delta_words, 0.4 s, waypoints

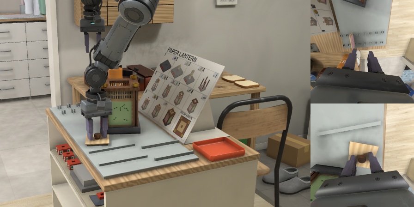R -189 564 1392, 0 100 0, -89 0 -46, 39. L -245 340 1752, 0 100 1, -98 0 -18, 35. Base. Camera 1362, 0 31 95, 100 -2 0

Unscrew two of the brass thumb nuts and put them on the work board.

R right 4 up 126 away 18 cw 26 close 4 L right 94 down 21 near 85 cw 21 B500500500
